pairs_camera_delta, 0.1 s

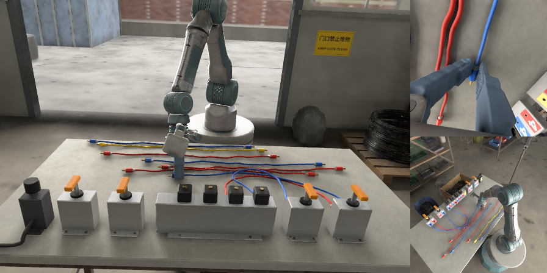R -90 134 1061, 0 99 14, 16 14 -98, 13. Base. Camera 1369, 4 -91 -40

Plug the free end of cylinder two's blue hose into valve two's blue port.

position x=+6 y=-27 z=-15 rotation rx=+1.0 ry=-5.1 rz=-2.0 grip=-12 | base forward=+0 left=+0 turn_left=+0.0
